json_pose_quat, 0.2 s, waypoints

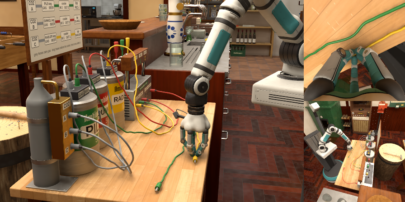R 291 415 17, 0 0 -100, -92 -39 0, 10, tips 0 -10 147, 13 -4 148, 9 11 148, -9 12 148, -13 -5 148. Base. Camera -279 1492 547, 56 -79 -27, -82 -58 0
{"arm": {"position": [0.291, 0.415, 0.017], "rotation": [0.001, -0.834, 0.552, 0.001], "gripper": 0.010, "thumb": [0.000, -0.010, 0.147], "index": [0.013, -0.004, 0.148], "middle": [0.009, 0.011, 0.148], "ring": [-0.009, 0.012, 0.148], "little": [-0.013, -0.005, 0.148]}, "base": [0.000, 0.000, 0.000]}

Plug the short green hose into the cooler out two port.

{"arm": {"position": [0.291, 0.414, 0.013], "rotation": [0.000, -0.834, 0.552, 0.000], "gripper": 0.000, "thumb": [0.000, -0.004, 0.146], "index": [0.004, -0.001, 0.148], "middle": [0.004, 0.006, 0.146], "ring": [-0.003, 0.005, 0.147], "little": [-0.006, -0.002, 0.147]}}
